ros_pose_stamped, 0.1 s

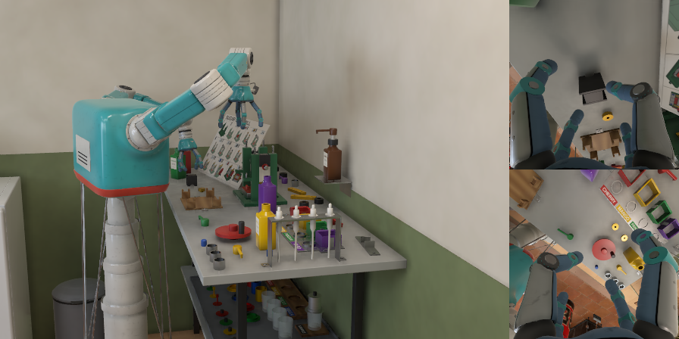R 310 -351 347, -1 -1 -100, -27 -96 1, 46, tips 0 -28 123, 66 0 123, 0 31 124, -66 0 123. L 404 308 71, 5 -24 -97, 94 34 -4, 46, tips 0 30 123, 66 0 123, 0 -30 123, -66 0 123. Base. Camera -662 -2252 646, 46 86 -21, 88 -47 0
right_pose: {position: {x: 0.3101, y: -0.3507, z: 0.3471}, orientation: {x: 0.991, y: -0.137, z: -0.004, w: 0.003}}
right_gripper: {position: 0.0462}
right_thumb: {thumb_x: 0.0000, thumb_y: -0.0282, thumb_z: 0.1233}
right_index: {index_x: 0.0662, index_y: 0.0000, index_z: 0.1232}
right_middle: {middle_x: 0.0000, middle_y: 0.0314, middle_z: 0.1236}
right_ring: {ring_x: -0.0656, ring_y: 0.0000, ring_z: 0.1232}
left_pose: {position: {x: 0.4039, y: 0.3076, z: 0.0707}, orientation: {x: 0.566, y: 0.815, z: -0.086, w: 0.088}}
left_gripper: {position: 0.0464}
left_thumb: {thumb_x: 0.0000, thumb_y: 0.0299, thumb_z: 0.1234}
left_index: {index_x: 0.0659, index_y: 0.0000, index_z: 0.1230}
left_middle: {middle_x: 0.0000, middle_y: -0.0299, middle_z: 0.1232}
left_ring: {ring_x: -0.0664, ring_y: 0.0000, ring_z: 0.1232}
base: {forward: 0.0000, left: 0.0000, turn_left: 0.000}

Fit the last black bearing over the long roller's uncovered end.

right_pose: {position: {x: 0.3102, y: -0.3507, z: 0.3471}, orientation: {x: 0.991, y: -0.137, z: -0.004, w: 0.003}}
right_gripper: {position: 0.0461}
right_thumb: {thumb_x: 0.0000, thumb_y: -0.0275, thumb_z: 0.1230}
right_index: {index_x: 0.0658, index_y: 0.0000, index_z: 0.1231}
right_middle: {middle_x: 0.0000, middle_y: 0.0315, middle_z: 0.1237}
right_ring: {ring_x: -0.0659, ring_y: 0.0000, ring_z: 0.1231}
left_pose: {position: {x: 0.4007, y: 0.2994, z: 0.0773}, orientation: {x: 0.393, y: 0.913, z: -0.057, w: 0.095}}
left_gripper: {position: 0.0467}
left_thumb: {thumb_x: 0.0000, thumb_y: 0.0297, thumb_z: 0.1234}
left_index: {index_x: 0.0659, index_y: 0.0000, index_z: 0.1228}
left_middle: {middle_x: 0.0000, middle_y: -0.0302, middle_z: 0.1235}
left_ring: {ring_x: -0.0663, ring_y: 0.0000, ring_z: 0.1233}
base: {forward: -0.0001, left: 0.0000, turn_left: 0.000}
